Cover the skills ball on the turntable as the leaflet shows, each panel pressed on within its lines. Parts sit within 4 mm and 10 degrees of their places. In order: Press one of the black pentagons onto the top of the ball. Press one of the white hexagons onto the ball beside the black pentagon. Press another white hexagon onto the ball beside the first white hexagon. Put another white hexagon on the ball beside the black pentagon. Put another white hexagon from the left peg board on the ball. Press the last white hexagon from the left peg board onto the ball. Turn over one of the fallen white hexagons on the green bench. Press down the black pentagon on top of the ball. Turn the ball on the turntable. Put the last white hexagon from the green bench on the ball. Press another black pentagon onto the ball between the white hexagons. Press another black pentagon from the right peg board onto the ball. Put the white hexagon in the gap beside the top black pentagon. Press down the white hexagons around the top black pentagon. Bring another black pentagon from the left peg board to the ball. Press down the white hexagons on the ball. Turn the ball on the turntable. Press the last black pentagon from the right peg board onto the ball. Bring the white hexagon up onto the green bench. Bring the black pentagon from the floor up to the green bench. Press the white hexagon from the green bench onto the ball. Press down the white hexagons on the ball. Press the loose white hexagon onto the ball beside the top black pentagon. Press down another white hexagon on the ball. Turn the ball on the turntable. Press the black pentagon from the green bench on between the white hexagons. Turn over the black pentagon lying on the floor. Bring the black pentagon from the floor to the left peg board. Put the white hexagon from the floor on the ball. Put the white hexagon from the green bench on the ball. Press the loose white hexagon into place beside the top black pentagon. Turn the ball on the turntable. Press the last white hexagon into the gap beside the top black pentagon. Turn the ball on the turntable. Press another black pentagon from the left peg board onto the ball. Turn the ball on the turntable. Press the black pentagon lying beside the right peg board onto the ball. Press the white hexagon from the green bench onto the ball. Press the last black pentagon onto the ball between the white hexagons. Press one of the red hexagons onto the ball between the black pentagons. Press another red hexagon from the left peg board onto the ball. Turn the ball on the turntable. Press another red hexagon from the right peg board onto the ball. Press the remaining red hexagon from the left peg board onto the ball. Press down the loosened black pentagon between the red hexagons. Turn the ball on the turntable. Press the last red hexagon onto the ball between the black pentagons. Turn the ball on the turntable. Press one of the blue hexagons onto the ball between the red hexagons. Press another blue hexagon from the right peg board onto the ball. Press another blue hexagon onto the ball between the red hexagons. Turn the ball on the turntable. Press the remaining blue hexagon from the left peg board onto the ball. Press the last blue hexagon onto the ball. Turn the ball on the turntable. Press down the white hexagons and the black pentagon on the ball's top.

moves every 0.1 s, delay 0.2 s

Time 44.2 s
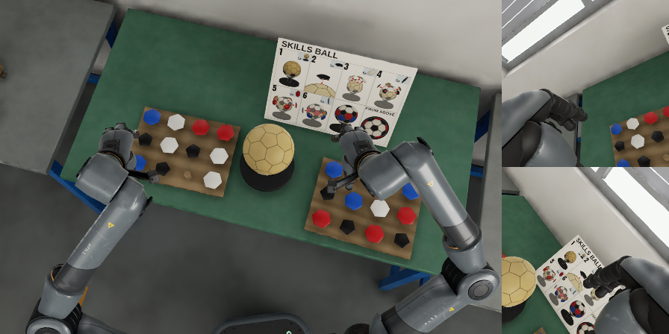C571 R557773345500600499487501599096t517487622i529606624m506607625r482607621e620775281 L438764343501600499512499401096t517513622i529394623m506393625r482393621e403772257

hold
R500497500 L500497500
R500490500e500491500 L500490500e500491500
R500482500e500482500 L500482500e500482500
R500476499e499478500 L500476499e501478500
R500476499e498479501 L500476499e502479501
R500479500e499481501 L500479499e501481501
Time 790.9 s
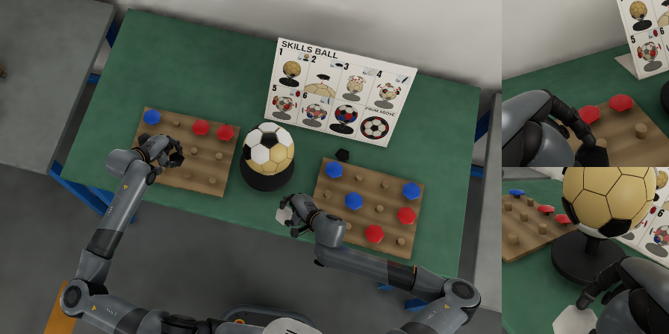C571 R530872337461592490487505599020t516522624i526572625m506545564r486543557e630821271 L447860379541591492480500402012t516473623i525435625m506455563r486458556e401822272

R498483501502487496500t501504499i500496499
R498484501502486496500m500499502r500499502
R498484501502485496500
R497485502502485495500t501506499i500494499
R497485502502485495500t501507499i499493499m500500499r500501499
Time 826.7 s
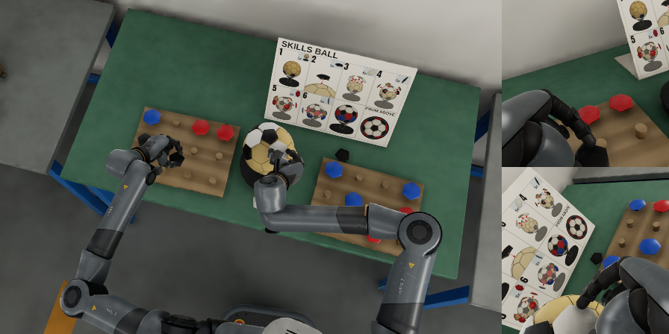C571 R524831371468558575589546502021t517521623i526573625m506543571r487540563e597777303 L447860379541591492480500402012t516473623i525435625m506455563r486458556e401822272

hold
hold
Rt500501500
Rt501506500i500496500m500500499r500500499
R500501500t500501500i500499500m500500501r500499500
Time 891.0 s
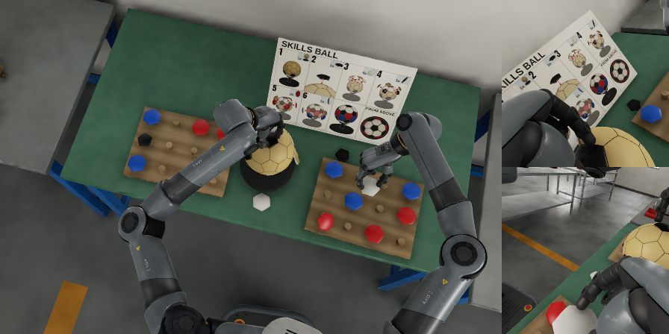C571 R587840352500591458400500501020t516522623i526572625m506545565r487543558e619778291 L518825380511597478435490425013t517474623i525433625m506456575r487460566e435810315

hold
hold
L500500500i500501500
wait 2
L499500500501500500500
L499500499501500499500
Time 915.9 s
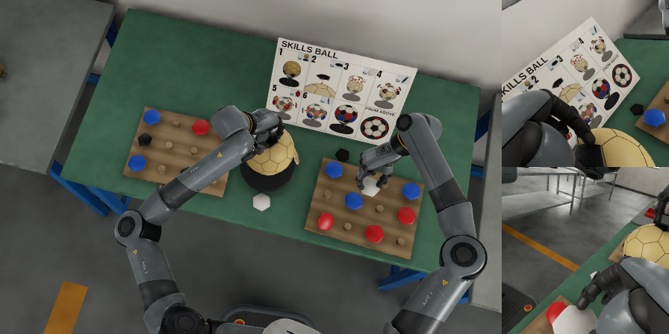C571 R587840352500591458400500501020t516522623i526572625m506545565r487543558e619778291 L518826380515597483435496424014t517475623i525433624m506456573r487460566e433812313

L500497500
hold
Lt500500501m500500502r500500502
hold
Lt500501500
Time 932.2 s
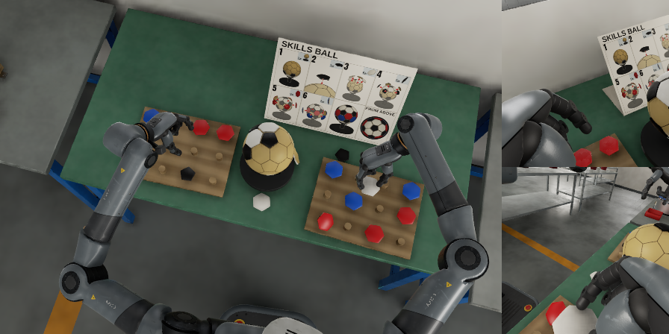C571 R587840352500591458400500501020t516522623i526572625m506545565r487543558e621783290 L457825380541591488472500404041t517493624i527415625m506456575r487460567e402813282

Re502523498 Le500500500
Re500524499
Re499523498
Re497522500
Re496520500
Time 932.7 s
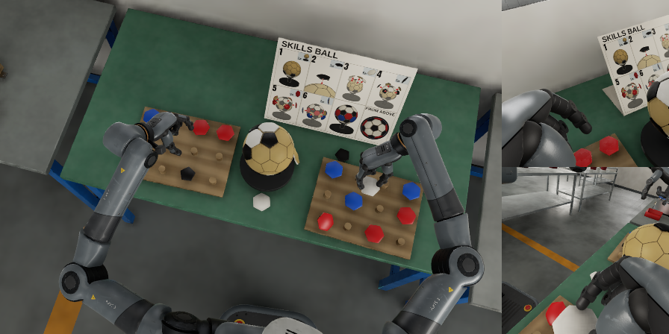C571 R587840353500591458400500501020t516522623i526572625m506545565r487543558e623796289 L457825380541591488472500404041t517493624i527415625m506456575r487460567e402813282

R500501500
hold
hold
hold
R498499501500502500500
R496498502500505500500
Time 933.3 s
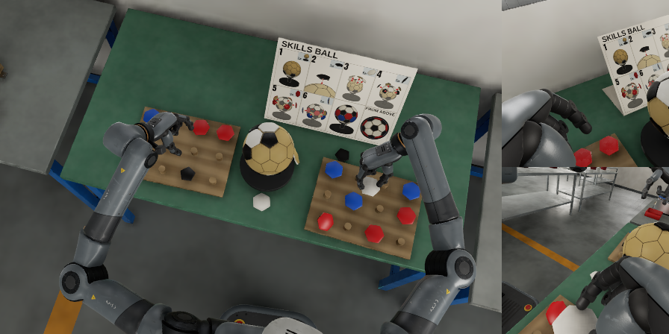C571 R587840353500591458400500501020t516522623i526572625m506545565r487543558e622803289 L457825380541591488472500404041t517493624i527415625m506456575r487460567e402813282

R493497504500508500500
R490495506500511500500
R483494510500515500500
R476493514500518500500
R470493516500521500500t501507499i500494499r500500499
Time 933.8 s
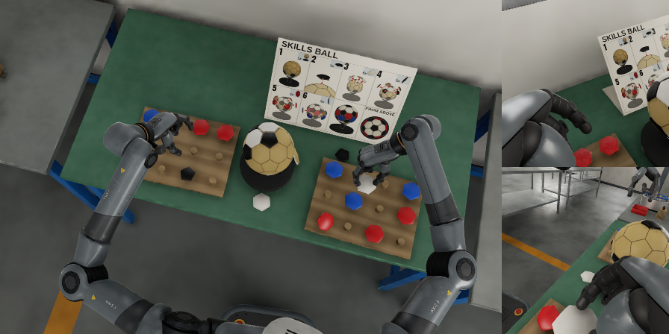C571 R584839354495591458401500513020t516522623i526572625m506545565r487543558e623803288 L457825380541591488472500404041t517493624i527415625m506456575r487460567e402813282

R466494517501522501500t501508499i499492498m500500499
R468498513501521501500t501510499i499490498
R473502509500519501500t501511498i499489497
R481505505500516500500t502513497i499488497m500500499
R487508502501512500500t502512497r500500499
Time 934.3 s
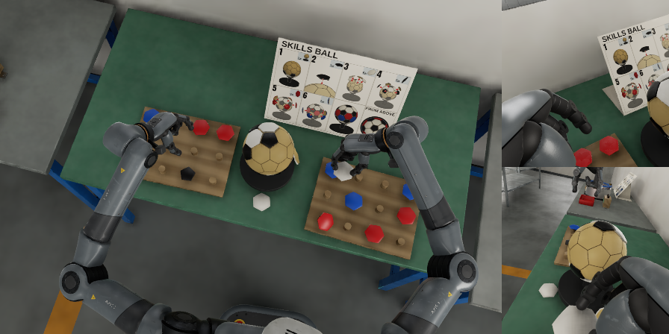C571 R567836363480591463412500548020t516522624i526571625m506545564r486543557e624805287 L456825380541591488472500404041t517493624i527415625m506456575r487460567e402813282

R492509499501508501500t502511498i499490498
R496507498500504500500t502507499i500494499
R498505498500502500500t502504499i500497499m500500501r500500501
Rm500500502r500500502
Rm500499503r500499503
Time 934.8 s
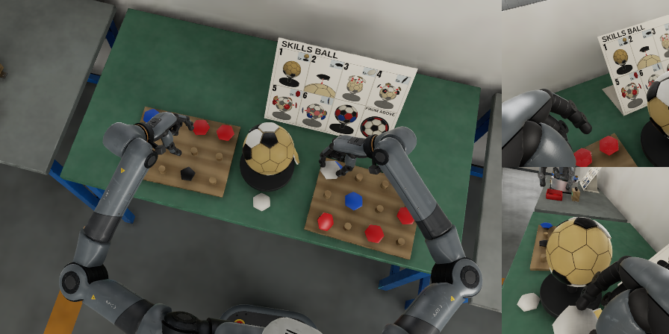C571 R560839364473591468424500565020t516522623i526571625m506545563r486542556e626807283 L457825380541591488472500404041t517493624i527415625m506456575r487460567e402813282

Rt501506499i500494499
Rt501507499i500493499m500499500r500500499
R500499501499502501500m500501498
R499498502498504501500r500501498
R499498503496507502500
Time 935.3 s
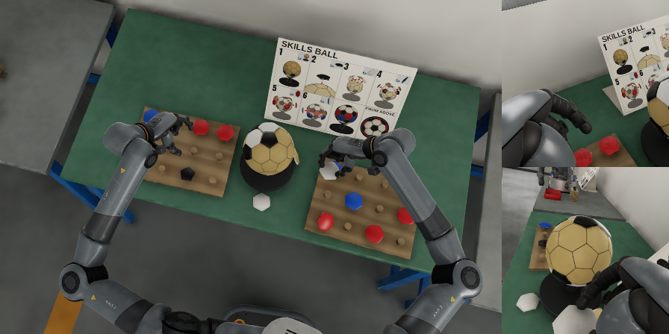C571 R560840364472591468425500566020t517522623i526572625m506544566r487542558e626807283 L457825380541591488472500404041t517493624i527415625m506456575r487460567e402813282

R498497505494511503500m500500499e502495499
R497496507492515505500
R495494509491517506500
R493493512490519506500
R490491514489521507500t501508499i499492498
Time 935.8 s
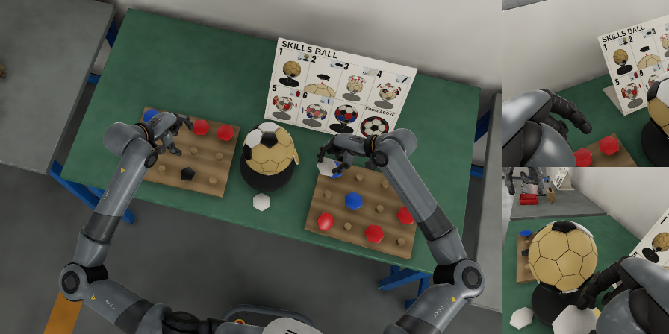C571 R558838367460585465439504579020t517522623i526572625m506545564r486543557e627806283 L456825380541591488472500404041t517493624i527415625m506456575r487460567e402813282

R488491515489522507500t501510499i499490498
R487491516489522507500t501512498i499488497
R486491516489523507500t502514497i499486497
R485492516489523507500t502515497
R484493514489522507500i499485496
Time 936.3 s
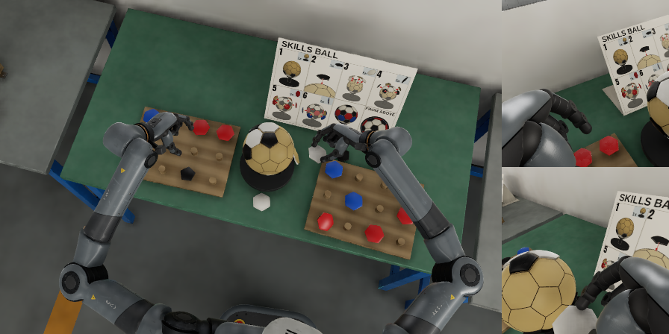C571 R552833375436571470474517595020t516522624i526571625m506545564r486543557e626805284 L457825380541591488472500404041t517493624i527415625m506456575r487460567e402813282

R483494512489522507500t502514497i499487497
R484496510489520507500t502512497i499489497e497494504
R486499507491518506500t502510498i499491498
R488500505493515504500t502508498i499492498
R490502503494511503500
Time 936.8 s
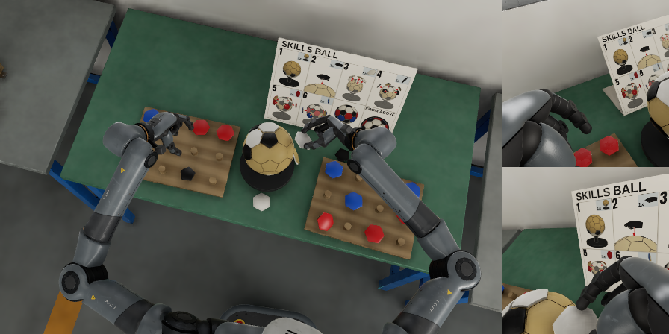C571 R542829382419557485508536593020t515522623i526571625m506545564r486543557e624803287 L456825380541591488472500404041t517493624i527415625m506456575r487460567e402813282

R491502501496508503500t502505499i500495499
R492502501498505502500t502504499i500496499m500500501r500500501
R495502500t502506499i500495499
Ri499494499
Rt501507499i500493498
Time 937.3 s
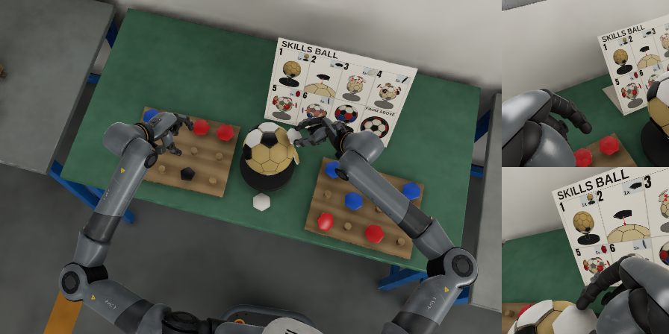C571 R537830384415552494521544587020t516521623i526572625m506545564r486543557e623803288 L457825380541591488472500404041t517493624i527415625m506456575r487460567e402813282

Rm500500499r500500499
R500500500499500500500t501508499
R496500501
R491499503498500499500
R490500503497500499500
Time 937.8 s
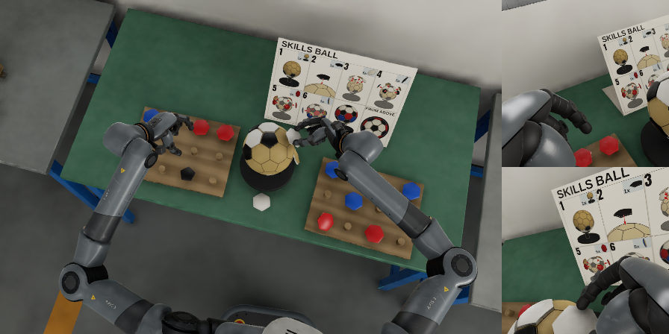C571 R537830384414552494521545587020t516521623i526571624m506545564r486543557e622803288 L457825380541591488472500404041t517493624i527415625m506456575r487460567e402813282

R490500502
R491501502499500500500
R492501502498500500500
R494502500
R496503499
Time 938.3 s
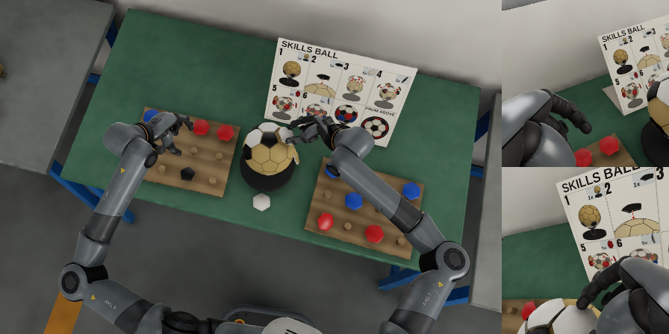C571 R531830385415552492521548585020t516521623i526572624m506545564r486543557e618803292 L456825380541591488472500404041t517493624i527415625m506456575r487460567e402813282

R498503499
R499502499
R499502499
hold
hold
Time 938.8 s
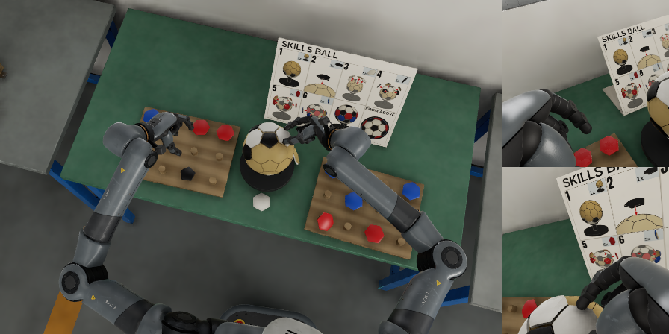C571 R530832385415552491521549585020t516521623i526572624m506545564r486543557e617803292 L457825380541591488472500404041t517493624i527415625m506456575r487460567e402813282

hold
hold
R500500500
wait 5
R499501499
hold
Rt501509499i499492499
Rt501510498i499490498
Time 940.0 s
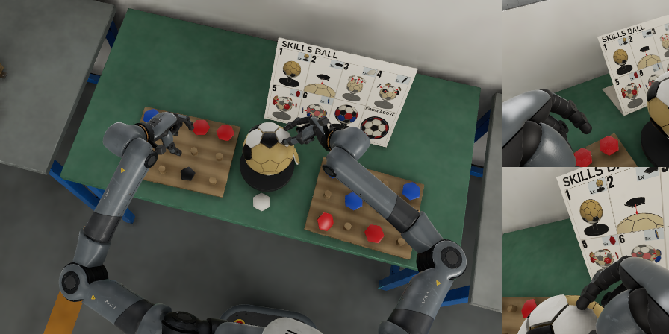C571 R529832385415552492521549585020t516521623i526572624m506545564r486543557e617804292 L457825380541591488472500404041t517493624i527415625m506456575r487460567e402813282

Rt501512498i499488498
Rt502514497i499486497
R499501500500500499500
R499500500499499495500t501511498i499489498
R498499500499497491500t501508498i499492498
R498499501498496489500t501504499i500495499
R498499501498496489500i500496499m500500501r500500501
R498499500499498493500t501503500i500497500m500500503r500499502
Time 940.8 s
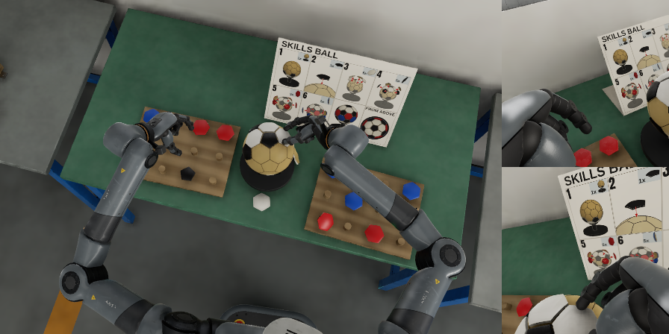C571 R529832385419558490523548585020t516522623i526572625m506545564r486543557e615802294 L457825380541591488472500404041t517493624i527415625m506456575r487460567e402813282

Rt501503500i500498500m500499504r500499503
Rt501502500i500499500m500499504r500499503
Rt501501500m500499503r500499503
Rm500500503
Rt501500500i500499500m500500503r500499503
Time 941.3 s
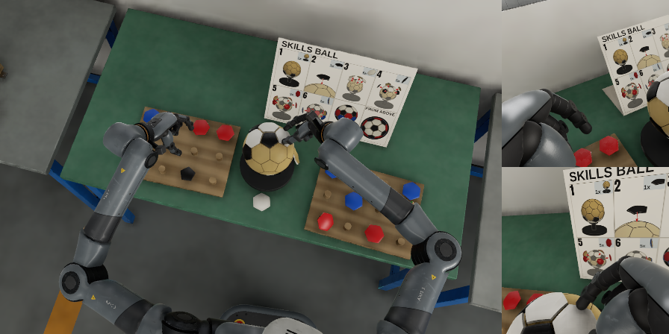C571 R529832385426565486525547585020t516522623i526572625m506544567r487542560e612798297 L457825380541591488472500404041t517493624i527415625m506456575r487460567e402813282

Rt500499500i500501500m500500504r500499504
Rt500498500m500500505r500500505
hold
Ri500501500r500500502
hold
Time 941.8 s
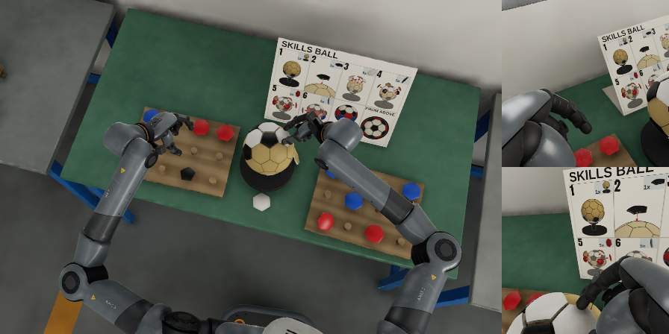C571 R529832385426565486525547585020t516521623i526572625m506543573r487540565e612799297 L457825380541591488472500404041t517493624i527415625m506456575r487460567e402813282

hold
R499501500i500502500
R499502500500499500500
R498503500
R497503499
R497504499i500502501
R497505499i500502501
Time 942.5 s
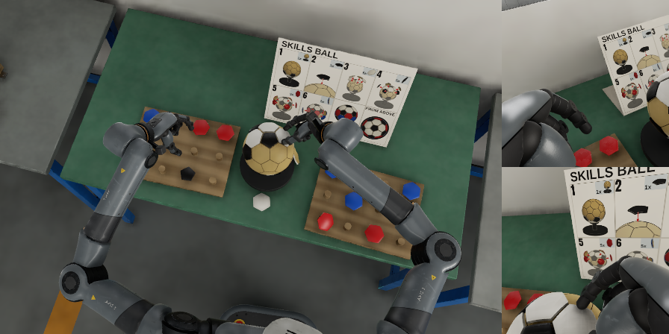C571 R529832385426565486525546585022t516520623i526572624m506544575r487540567e612799297 L457825380541591488472500404041t517493624i527415625m506456575r487460567e402813282

hold
Ri500503501
Rt501500500
hold
Ri500504501
R496505499
R495506499
hold
Rt500501501
Ri501505501
hold
R496505498t500501500
R497504499
R498503500i500505500
R499501500
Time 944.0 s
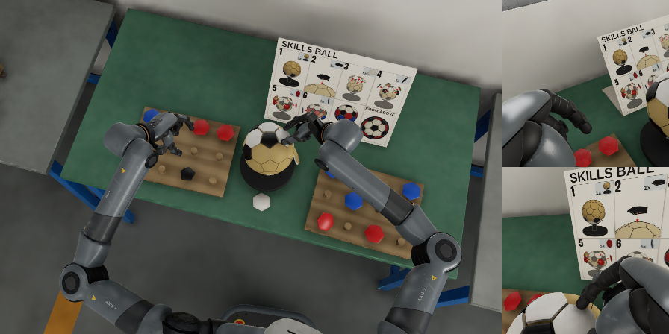C571 R529832385425565487525546585022t517520624i526572625m506544575r487540567e612799296 L457825380541591488472500404041t517493624i527415625m506456575r487460567e402813282

R500500500t499500499
R500499501
R501498501
Rt500501500
R502499500i500498500m500500499r500500499 L501500500
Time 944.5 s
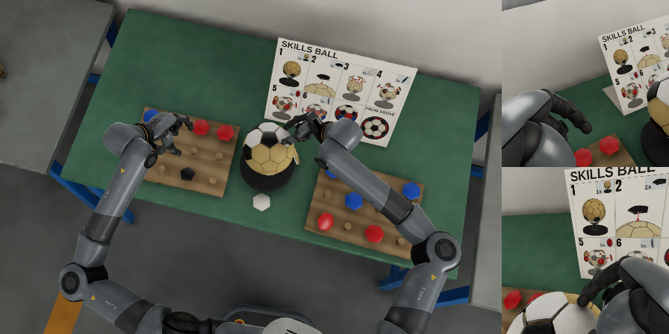C571 R529832385426565485524547585023t517520623i526576625m506544575r487540567e612799297 L456825380541591488472500404041t517493624i527415625m506456575r487460567e402813282

Rr500500498
Rt500499500i500499500m500501500r500500499
Rt501500500i500498500m500500499
R501498501t501499500i500497500m500500501r500500501
R502497501t500499500e501495500
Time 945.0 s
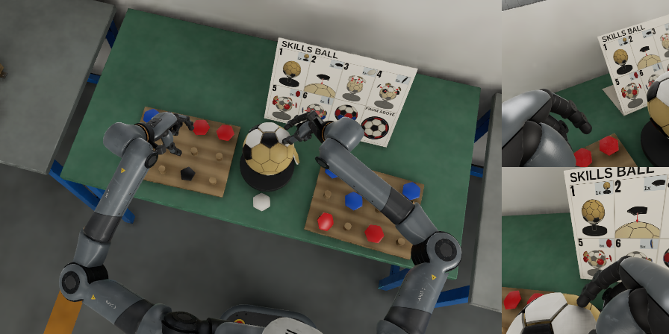C571 R530831385426565485524547585023t516521623i526576625m506544574r487540566e612799297 L457825380541591488472500404041t517493624i527415625m506456575r487460567e402813282

R501496501 L499499499
R502496501
R505493501
R509490501501500499500
R516485499502500498500
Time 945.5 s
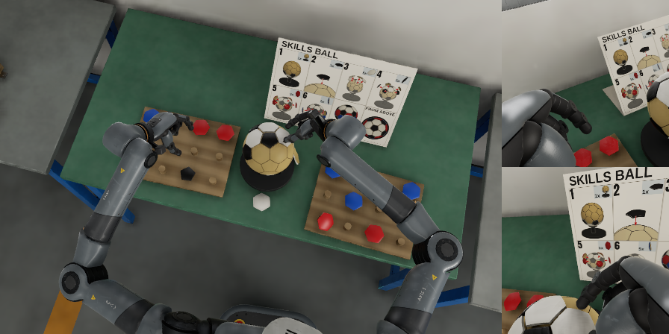C571 R531829386426565485524547585022t517520623i526573625m506544575r487540567e613797297 L456825380541591488472500404041t517493624i527415625m506456575r487460567e402813282

R524482497504499496500t500497500i500503500
R535480493506499493500t500492500i501508500
R543481488507499492500t500488500i501512500
R550483483508498491500e531487471
R554486480508497490500e533486464
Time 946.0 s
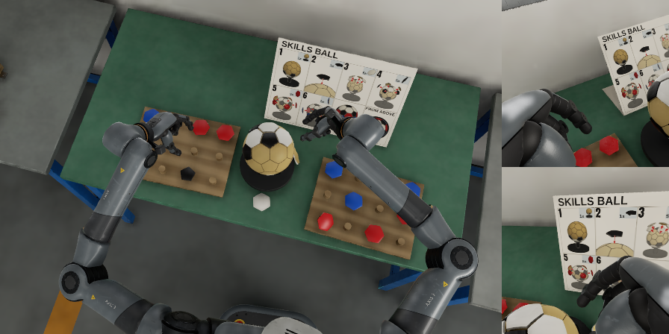C571 R544821384431572490527538588029t517515623i526578625m506544575r487540567e619793292 L456825380541591488472500404041t517493624i527415625m506456575r487460567e402813282

R556490477508498490500
R555496475509498490500
R549502476509497490500
R542507479509498490500 L500500500
R530514484508498490500
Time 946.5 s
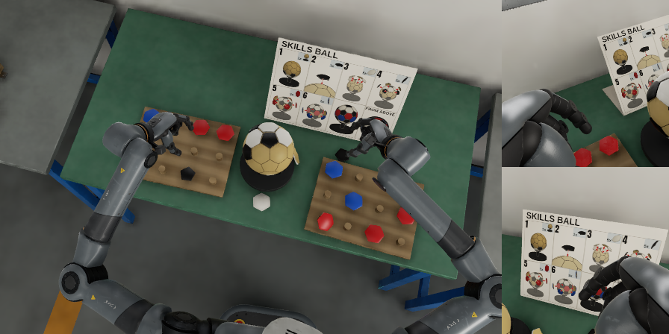C571 R574816373446584501529517594040t517508623i527585625m506544575r487540567e636787272 L456825380541591488472500404041t517493624i527415625m506456575r487460567e402813282

R517518489507498491500
R506517495505499494500
R499513499
R498507500
R499502500500500500500
